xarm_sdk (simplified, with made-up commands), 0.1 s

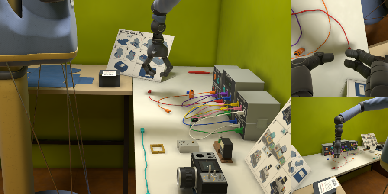R 598 58 113, 5 10 -99, -82 57 2, 26, tips 0 -25 159, 15 23 160, -15 23 160. Base. Camera 90 -1874 640, 21 93 -31, 98 -22 3
arm.set_servo_cartesian([597.6, 58.2, 113.1, 179.1, 6.1, -124.6])
arm.set_gripper_position(146)
arm.move_thumb(0.0, -25.4, 158.7)
arm.move_index(15.2, 23.4, 159.9)
arm.move_middle(-15.2, 23.0, 159.7)
base.move(0.0, 0.0, 0.0)

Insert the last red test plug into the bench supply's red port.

arm.set_servo_cartesian([571.9, 103.4, 100.1, 179.9, 6.7, -112.5])
arm.move_thumb(0.0, -25.4, 158.4)
arm.move_index(15.2, 23.1, 159.5)
arm.move_middle(-15.2, 22.9, 159.6)
